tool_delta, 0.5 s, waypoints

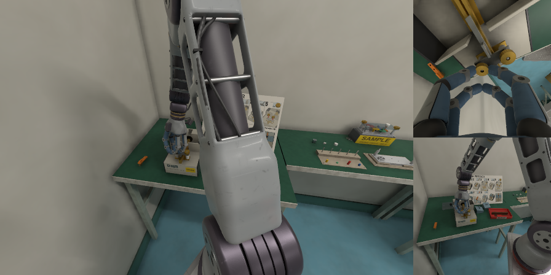R -146 461 524, -18 96 -23, 78 0 -63, 18, tips 18 -16 147, 18 17 147, -18 6 142, -18 -7 142. Base. Head -50 37. Camera 1388, 0 60 80, 100 0 0

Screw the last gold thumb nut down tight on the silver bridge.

R504489498527500589485t500508497i500488496m500501500r500499500 B500500500
